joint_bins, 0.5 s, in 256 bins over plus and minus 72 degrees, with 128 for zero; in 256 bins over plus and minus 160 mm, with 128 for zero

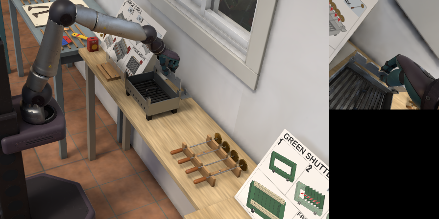R joints 13 20 6 92 3 31 -15, 618 -54 147, 2 -8 -100, 100 7 2, 0, tips 15 40 125, 23 54 125, 5 53 125, -10 43 56, -22 42 51. Torso joints 513. Base. Camera -275 -1458 1171, 43 68 -59, 87 -48 8

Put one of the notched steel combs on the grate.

131 129 130 128 133 127 125 0 128 128 128 128 128 128 128 128 128 128 128 128 128 128 128 128 128 128 128
